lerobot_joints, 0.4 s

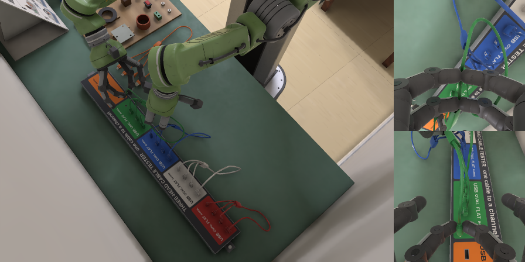R joints 7 -6 59 40 79 -102 35, 582 -74 97, 23 71 -66, 97 -23 8, 88, tips 18 -46 146, 18 58 147, -18 10 147, -18 -10 148. L joints -14 14 49 46 136 134 -13, 583 47 130, 4 -10 -99, 94 35 0, 0, tips 18 8 131, 18 -5 131, -18 -6 131, -18 7 131. Torso joints 735. Base. Camera 856 308 980, -32 -17 -93, -61 79 6
{"right_j1.pos": 7.2, "right_j2.pos": -5.6, "right_j3.pos": 58.7, "right_j4.pos": 40.4, "right_j5.pos": 79.4, "right_j6.pos": -101.8, "right_j7.pos": 34.9, "right_grip.pos": 70, "right_thumb_x.pos": 17.9, "right_thumb_y.pos": -46.1, "right_thumb_z.pos": 146.3, "right_index_x.pos": 18.4, "right_index_y.pos": 57.7, "right_index_z.pos": 146.9, "right_middle_x.pos": -18.4, "right_middle_y.pos": 9.5, "right_middle_z.pos": 147.2, "right_ring_x.pos": -18.4, "right_ring_y.pos": -9.7, "right_ring_z.pos": 147.6, "left_j1.pos": -14.3, "left_j2.pos": 13.9, "left_j3.pos": 49.5, "left_j4.pos": 45.9, "left_j5.pos": 135.8, "left_j6.pos": 133.6, "left_j7.pos": -13.3, "left_grip.pos": 0, "left_thumb_x.pos": 18.0, "left_thumb_y.pos": 8.2, "left_thumb_z.pos": 131.3, "left_index_x.pos": 18.4, "left_index_y.pos": -5.1, "left_index_z.pos": 131.5, "left_middle_x.pos": -18.4, "left_middle_y.pos": -6.3, "left_middle_z.pos": 131.3, "left_ring_x.pos": -18.4, "left_ring_y.pos": 6.8, "left_ring_z.pos": 131.2, "t1.pos": 734.6, "forward.pos": 0.0, "left.pos": 0.0, "turn_left.pos": 0.0}

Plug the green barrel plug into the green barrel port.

{"right_j1.pos": 11.0, "right_j2.pos": 5.9, "right_j3.pos": 45.8, "right_j4.pos": 30.1, "right_j5.pos": 93.0, "right_j6.pos": -99.9, "right_j7.pos": 25.1, "right_grip.pos": 70, "right_thumb_x.pos": 17.9, "right_thumb_y.pos": -45.9, "right_thumb_z.pos": 146.3, "right_index_x.pos": 18.4, "right_index_y.pos": 58.8, "right_index_z.pos": 146.6, "right_middle_x.pos": -18.4, "right_middle_y.pos": -6.2, "right_middle_z.pos": 139.7, "right_ring_x.pos": -18.4, "right_ring_y.pos": 6.7, "right_ring_z.pos": 140.1, "left_j1.pos": -16.3, "left_j2.pos": 12.2, "left_j3.pos": 50.9, "left_j4.pos": 46.3, "left_j5.pos": 136.4, "left_j6.pos": 132.4, "left_j7.pos": -2.4, "left_grip.pos": 0, "left_thumb_x.pos": 18.1, "left_thumb_y.pos": -6.5, "left_thumb_z.pos": 120.5, "left_index_x.pos": 18.4, "left_index_y.pos": 16.7, "left_index_z.pos": 114.6, "left_middle_x.pos": -18.4, "left_middle_y.pos": 15.7, "left_middle_z.pos": 114.7, "left_ring_x.pos": -18.4, "left_ring_y.pos": -13.9, "left_ring_z.pos": 115.6, "t1.pos": 734.9, "forward.pos": 0.0, "left.pos": 0.0, "turn_left.pos": 0.0}
